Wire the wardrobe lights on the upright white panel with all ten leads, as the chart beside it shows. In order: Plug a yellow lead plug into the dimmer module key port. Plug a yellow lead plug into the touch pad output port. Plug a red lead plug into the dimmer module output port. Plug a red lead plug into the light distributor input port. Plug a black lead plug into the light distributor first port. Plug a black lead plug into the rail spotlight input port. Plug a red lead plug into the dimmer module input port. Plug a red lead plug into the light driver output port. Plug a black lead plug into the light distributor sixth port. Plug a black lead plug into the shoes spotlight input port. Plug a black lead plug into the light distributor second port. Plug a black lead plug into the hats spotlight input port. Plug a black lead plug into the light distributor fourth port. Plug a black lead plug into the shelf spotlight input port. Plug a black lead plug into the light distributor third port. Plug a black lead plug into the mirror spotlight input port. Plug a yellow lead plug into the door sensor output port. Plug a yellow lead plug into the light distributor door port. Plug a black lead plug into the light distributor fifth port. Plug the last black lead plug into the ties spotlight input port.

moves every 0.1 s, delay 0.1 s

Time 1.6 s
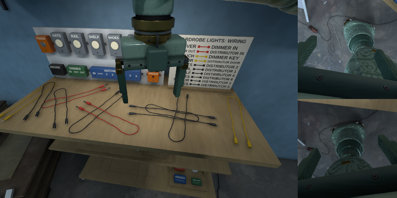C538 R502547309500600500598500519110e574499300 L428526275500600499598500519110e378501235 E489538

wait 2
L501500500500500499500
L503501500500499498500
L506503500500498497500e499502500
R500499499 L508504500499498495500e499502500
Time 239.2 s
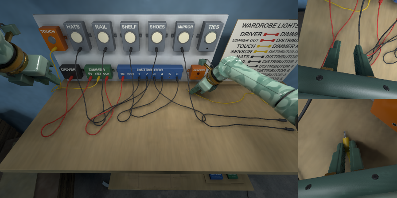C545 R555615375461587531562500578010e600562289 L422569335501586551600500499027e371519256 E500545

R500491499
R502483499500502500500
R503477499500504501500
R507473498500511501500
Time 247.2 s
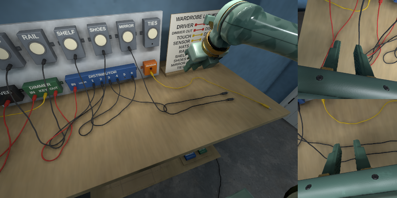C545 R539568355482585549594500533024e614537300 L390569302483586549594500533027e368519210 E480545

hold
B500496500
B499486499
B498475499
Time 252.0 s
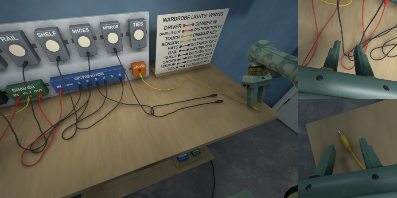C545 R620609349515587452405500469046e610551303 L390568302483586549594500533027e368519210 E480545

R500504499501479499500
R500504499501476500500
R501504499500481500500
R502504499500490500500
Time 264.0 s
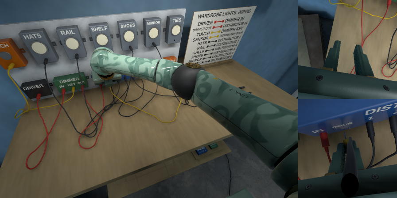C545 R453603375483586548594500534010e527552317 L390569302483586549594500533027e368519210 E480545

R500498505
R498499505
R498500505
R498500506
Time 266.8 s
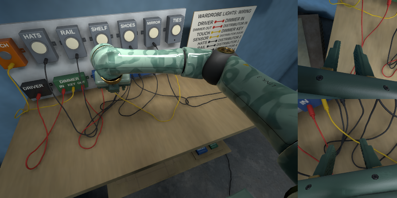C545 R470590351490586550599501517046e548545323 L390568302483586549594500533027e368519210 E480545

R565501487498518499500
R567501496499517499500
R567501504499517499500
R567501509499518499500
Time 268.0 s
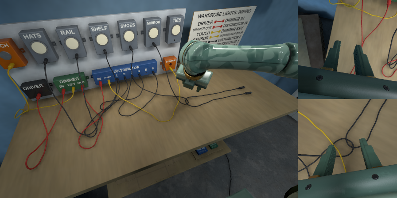C545 R550591356526587542584501446046e604538309 L390568302483586549594500533027e368519210 E480545

R564501515500517500500
R563502515500517499500
R563503514501517499500
R564504513501517499500
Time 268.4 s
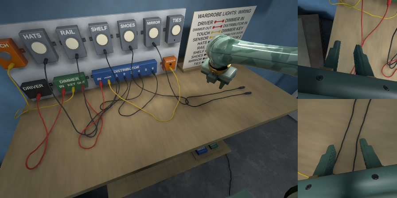C545 R577592363536587534568501427046e615539299 L390568302483586549594500533027e368519210 E480545

R564506512500516500500
R563509512500516500500
R561514511500517500500
R557519509501517499500
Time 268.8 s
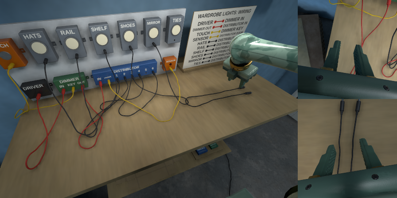C545 R604595368543587524548501412046e619540294 L390568302483586549594500533027e368519210 E480545

R544526507501516499500
R531529504501515500500
R516524502500512500500
R505517500500508500500
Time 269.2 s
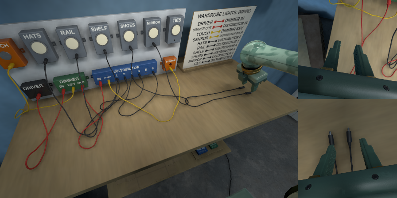C545 R623605371547587513526501403046e618543295 L390568302483586549594500533027e368519210 E480545

R500509500
R499502500501501500500
hold
hold
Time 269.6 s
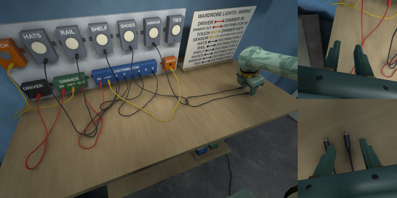C545 R625610371548587510518501402046e616544297 L390568302483586549594500533027e368519210 E480545

hold
hold
hold
R499500500
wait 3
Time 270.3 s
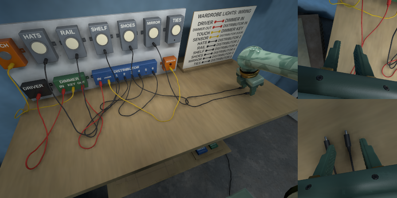C545 R625610371548587510518501402046e616544297 L390568302483586548594500533027e368519210 E480545

R500500499500500500480
hold
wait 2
R501501500
R501503500499501499500e497498502
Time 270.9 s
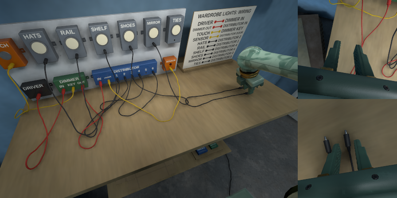C545 R625610371548587510518501402026e616544297 L390568302483586549594500533027e368519210 E480545

R501505500e496498504
R500505500
R501505500
R502505500500501500500
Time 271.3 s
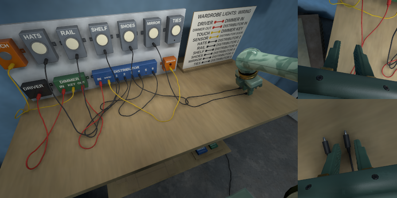C545 R625612371549587509517500402026e615544299 L390569302483586549594500533027e368519210 E480545

R502505500
R503504500
R505503500
R505502500
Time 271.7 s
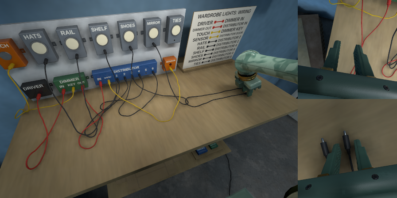C545 R626614372549587508516500401026e614545299 L390569302483586548594500533027e368519210 E480545

R505502500
R505503500
R500500500
hold
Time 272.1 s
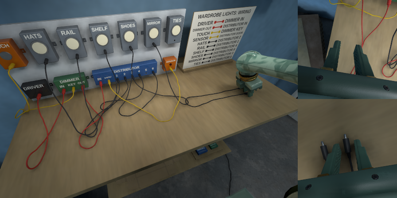C545 R628615372549587508517500401026e615546300 L390569302483586549594500533027e369519210 E480545

R499500500
hold
hold
hold
R500500499500500500474
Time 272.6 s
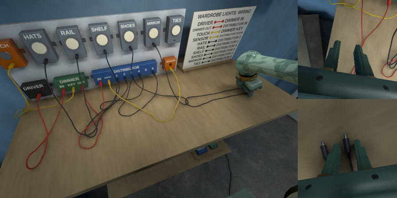C545 R627615372550586508517500401026e614546299 L390569302483586549594500533027e368519210 E480545

hold
hold
hold
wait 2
R499492499
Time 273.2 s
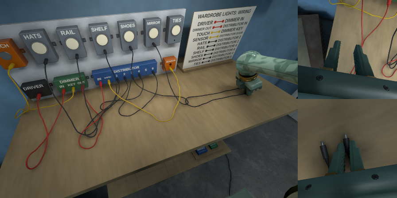C545 R627615372550586508517500401010e614546299 L390569302483586549594500533027e368519210 E480545

R495484498
R484473495500499500500
R471467492500497500500
R458467489499491500500
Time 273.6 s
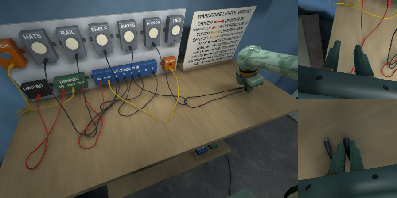C545 R624609371549586509517500402010e616544298 L389569302483586548594500533027e368519210 E480545

R449471488499485500500
R443476487499481500500
R441480486499479500500
R439484485499477500500
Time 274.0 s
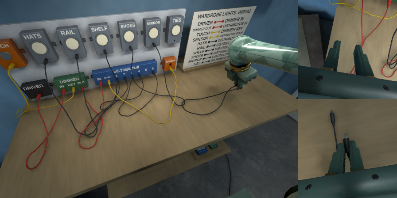C545 R601596366546586520540500408010e618540296 L390569302483586548594500533027e368519210 E480545

R438487484500477500500
R438488484500477500500e490495511
R437490484499476501500e487494514
R437492485499476501500e483495517
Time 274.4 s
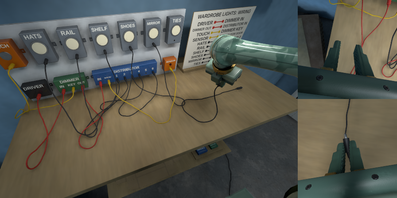C545 R579591360539586533565500424010e616539298 L389569302483586548594500533027e368519210 E480545

R436495487499477500500
R435498493500477500500
R435501500500476501500
R437504512500476501500
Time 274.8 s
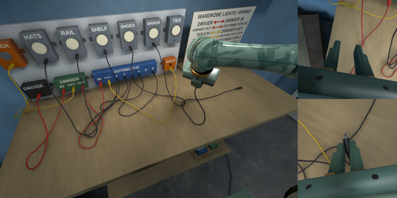C545 R549588356524586544588499453010e606538307 L390569302483586548594500533027e368519210 E480545

R441507524500476501500
R446509535501476501500
R452509542501476501500
R458510547501476501500
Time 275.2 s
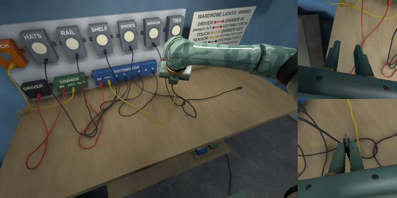C545 R525592367508587549599499486010e592542316 L390569302483586548594500533027e368519210 E480545

R464510549502476501500
R471509546502477501500
R479507539502478501500
R487505528502483501500
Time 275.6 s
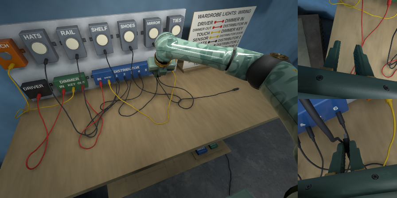C545 R510596386491587548598500519010e578548320 L390569302483586548594500533027e368519210 E480545

R493503518502488500500
R497501509502494500500
hold
hold
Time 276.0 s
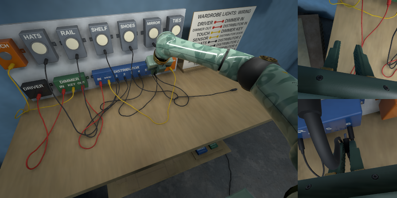C545 R507597392483587547594500534010e574550321 L390569302483586549594500533027e368519210 E480545

hold
hold
R490507497499500500500
R481514496
R479516497
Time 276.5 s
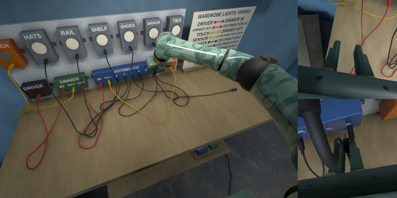C545 R506598392483587547594500533010e573551322 L389569302483586549594500533027e368519210 E480545

R485513500
R492508500
hold
hold
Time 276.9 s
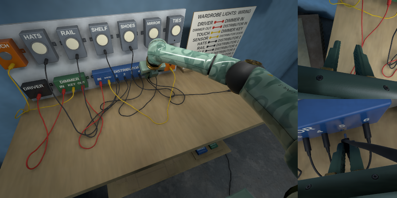C545 R500603392483587547594500533010e567553322 L389569302483586548594500533027e368519210 E480545

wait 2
R501499501
R500499503
R499499505
R498500506501500500500
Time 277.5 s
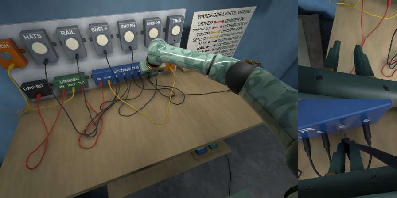C545 R500603392483587547594500533010e566553322 L389569302483586549594500533027e368519210 E480545

R498500506
R498500507
R497500509
R496501510
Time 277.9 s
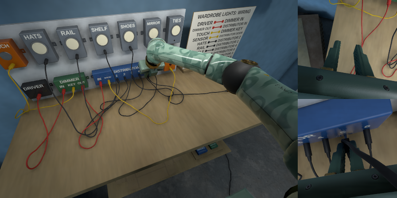C545 R499603395483586547594500534010e564553323 L389569302483586549594500533027e368519210 E480545

R496501510
R497501510501500501500
hold
hold
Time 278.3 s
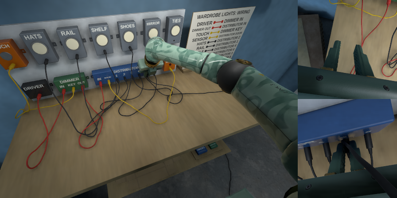C545 R498603397484587546594500534011e561553323 L389569302483586549594500533027e368519211 E480545

R499501503
R500501500502500501513
hold
hold
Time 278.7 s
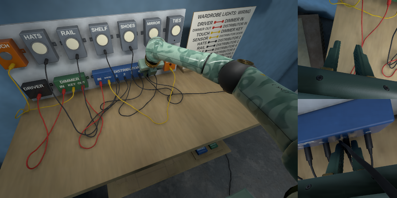C545 R498603396483587547594500534024e562553322 L390569302483586549594500533027e368519210 E480545

hold
R500499499e501496501
R501494496
R504486490
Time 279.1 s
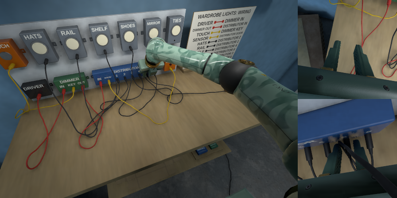C545 R498603396483586547594500534023e563553323 L389569302483586549594500533027e368519210 E480545

R510478477
R517472464500500500503
R526472454
R532473450
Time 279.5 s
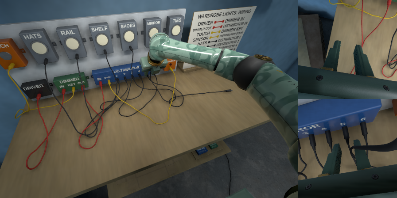C545 R502596387483586548594500534027e573549322 L390569302483586549594500533027e368519210 E480545

R537475450
R539474453
R543471459499500500500
R545469465
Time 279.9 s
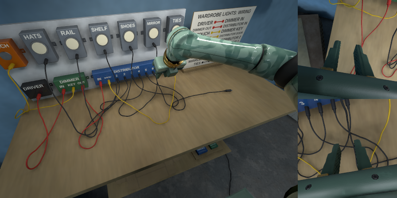C545 R517585367483586549594500534027e594544315 L389569302483586549594500533027e368519210 E480545

R542469474500501500500
R535472483
R524480491
R515487496
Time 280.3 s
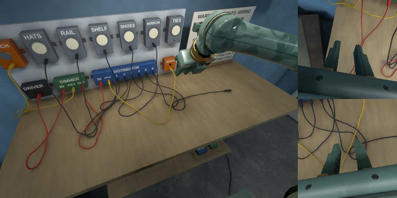C545 R534572356482585549594500533027e610538304 L389569302483586549594500533027e368519210 E480545

R508493498
hold
hold
hold
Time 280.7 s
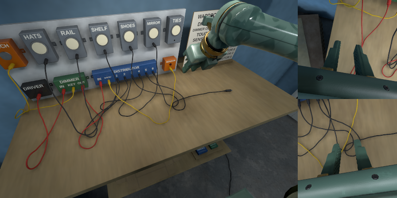C545 R538569354483586549594500533027e613537301 L389569302483586549594500533027e368519210 E480545

R507502503500505500520
R516506506500512500500
R531512511500522500500
R544517516499530500500
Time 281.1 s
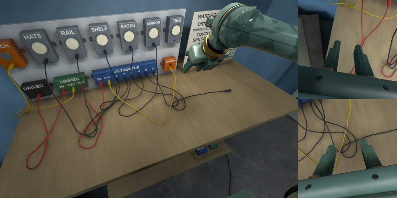C545 R542571356489586550598500522047e614537300 L390569302483586549594500533027e368519210 E480545

R554520519499534500500
R558522520499535500500
R559522521500535500500e504501495
R558523521500535500500e502501498
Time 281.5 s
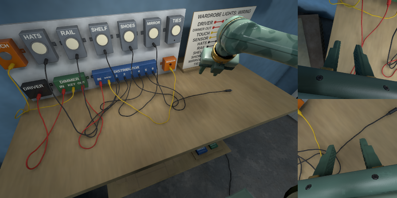C545 R565580364513586549596501473047e617539297 L390569302483586549594500533027e368519210 E480545

R558524521500535500500
R556527521499535500500
R552531519499535500500
R546536516500535500500
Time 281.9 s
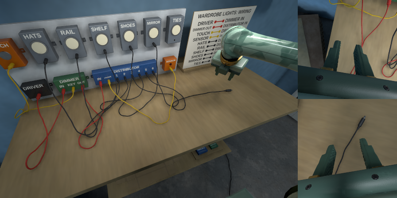C545 R589590373535587535571500429047e617540297 L390568302483586549594500533027e368519210 E480545

R534539510500534500500
R521537505500533500500
R510528501500526500500
R503518499500517500500
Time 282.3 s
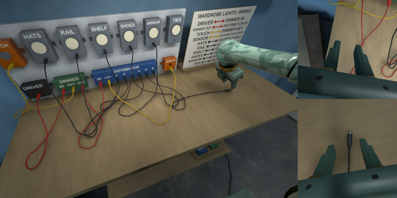C545 R601605377548587514529500404047e609545304 L390568302483586548594500533027e368519210 E480545

R500508499501508500500
R500502499501503500500
hold
R500500500
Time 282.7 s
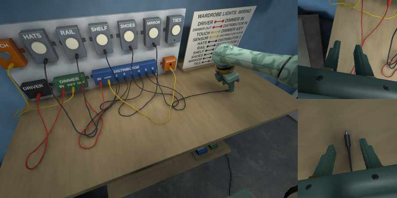C545 R602609377549587509518500402047e606547307 L390568302483586549594500533027e368519210 E480545

hold
R500500500500500500479
R501502500
R501504500500502500500
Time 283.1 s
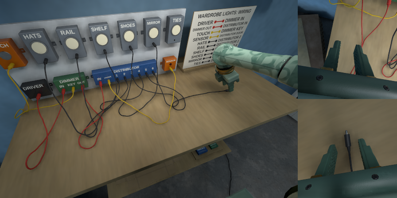C545 R602609377549587509518500402027e605547307 L390568302483586548594500533027e368519210 E480545

R501505500
R501505500500502500500
R502505500500503500500
R502505500500503500500
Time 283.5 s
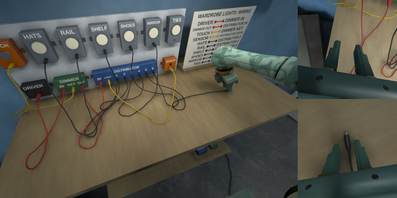C545 R602611377549587508515500401026e605547308 L390568302483586548594500533027e368519210 E480545

R501505500
R502505500500501500500
R503504500
R504504500
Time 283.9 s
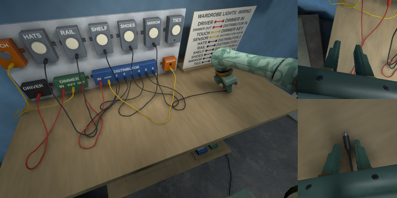C545 R603614377550587506512500401026e603548308 L390568302483586549594500533027e368519210 E480545

R505503500
R505503500
R500499500
hold
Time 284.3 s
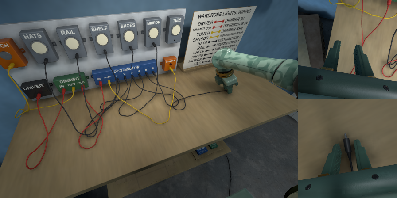C545 R604615377549587506512500401026e604549309 L390569302483586549594500533027e368519210 E480545

hold
R500500499
hold
hold
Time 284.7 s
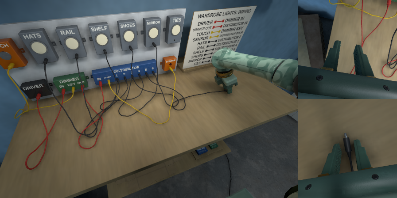C545 R604615377550587506512500401026e603549308 L390568302483586548594500533027e368519210 E480545

R500499500500500500475
hold
hold
hold
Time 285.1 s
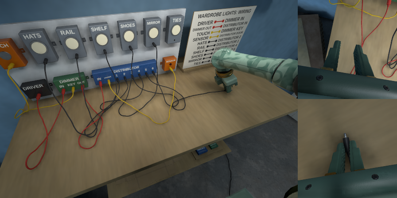C545 R604614377550587506512500401010e603549308 L390568302483586549594500533027e368519210 E480545

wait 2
R500492499
R498483498
R492470495500499500500
R486459492500496500500
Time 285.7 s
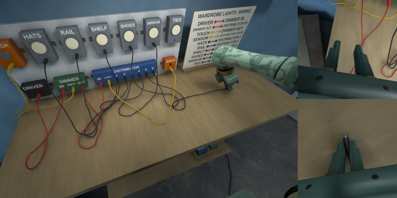C545 R603610377550587506513500401010e604548308 L390568302483586548594500533027e368519210 E480545

R478452490499487500500
R471450489499478500500
R465451489500472500500
R461452491500469500500
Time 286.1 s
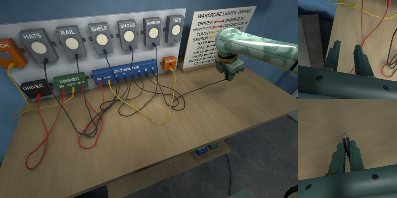C545 R593590373547587518535500406010e609541305 L390569302483586548594500533027e368519210 E480545

R458455496499467499500
R455456501500466499500
R453459509500466500500
R452463517500466500500
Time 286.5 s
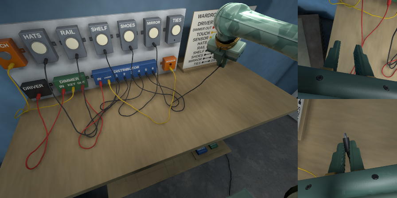C545 R575571372534586538575500433010e611537303 L390569302483586548594500533027e368519210 E480545

R453469528500466500500
R455474536501466500500
R459482543501466501500
R463489547502467501500
